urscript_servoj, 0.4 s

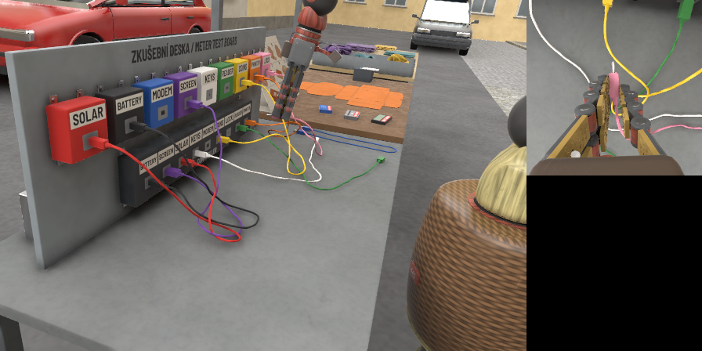R joints 27 -1 31 96 8 43 -29, 539 -231 172, 21 0 -98, -6 -100 -1, 11. Torso joints 107. Base. Camera 539 814 435, 3 -92 -39, -99 -7 8
servoj([0.4747, -0.0155, 0.5408, 1.6751, 0.1374, 0.7535, -0.5012])
rq_move(233)
set_torso([0.107])
set_base([0.000, 0.000, 0.0000])

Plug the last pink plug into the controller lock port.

servoj([0.4721, 0.2081, 0.5196, 1.4760, 0.0701, 0.7219, -0.2401])
rq_move(238)
set_base([0.000, 0.000, 0.0006])
